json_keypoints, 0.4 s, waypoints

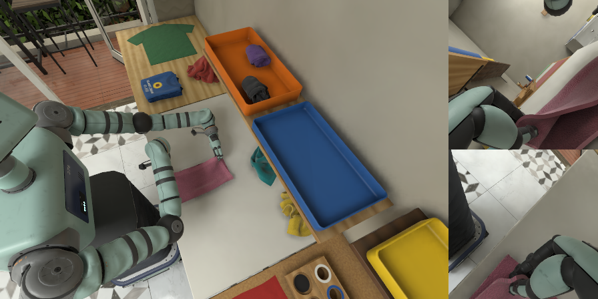R 326 81 822, -3 -57 -82, 4 82 -57, 0, tips 10 32 105, 19 42 105, 4 42 106. L 572 79 823, -1 -57 -82, -5 82 -57, 0, tips 17 -37 103, 14 -48 105, 4 -41 102. Base. Camera 405 -358 1696, 21 46 -86, 92 -39 1
{"right": {"points": [329.4, 149.4, 920.4, 325.4, 72.4, 828.0, 326.3, 88.7, 816.5], "thumb": [10.4, 31.9, 105.3], "index": [18.7, 41.8, 105.4], "middle": [3.9, 42.1, 106.3]}, "left": {"points": [572.8, 146.9, 921.4, 571.4, 86.9, 817.0, 572.4, 70.5, 828.3], "thumb": [16.8, -36.7, 102.9], "index": [14.2, -48.1, 105.2], "middle": [3.9, -41.3, 102.3]}, "base": [0.0, 0.0, 0.000]}

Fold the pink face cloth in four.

{"right": {"points": [329.9, 166.3, 914.5, 325.6, 87.6, 823.5, 326.3, 103.7, 811.7], "thumb": [15.0, 57.8, 94.0], "index": [15.5, 25.1, 97.1], "middle": [4.2, 32.3, 101.0]}, "left": {"points": [573.2, 164.2, 914.5, 571.7, 101.3, 811.9, 572.6, 85.2, 823.7], "thumb": [14.9, -53.0, 94.9], "index": [17.0, -33.6, 99.3], "middle": [4.2, -40.2, 102.2]}}
